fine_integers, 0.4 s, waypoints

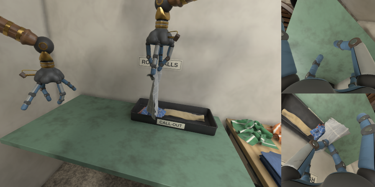R 666 -100 356, -1 0 -100, 0 100 0, 0, tips 0 -9 180, 115 0 177, 0 10 180, -116 0 177. L 517 428 147, 0 0 -100, 11 99 0, 55, tips 0 37 179, 146 0 157, 0 -37 179, -146 0 157. Base. Camera -42 -196 485, 90 22 -36, 26 -96 6
66631,-9986,35600,52,-31347,-72,0,0,-935,18047,11534,-27,17691,-12,1012,17985,-11557,2,17729,51736,42813,14736,1661,31366,20,5455,0,3688,17914,14640,7,15716,7,-3727,17862,-14598,-11,15732,0,0,0

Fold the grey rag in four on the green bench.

70927,-13326,35562,44,-31401,82,0,0,458,17229,11498,-26,17707,-9,-764,16958,-11522,2,17744,51748,42767,14785,1661,31366,26,5471,0,3698,17913,14678,7,15738,7,-3739,17857,-14638,-11,15791,-16,-64,-2
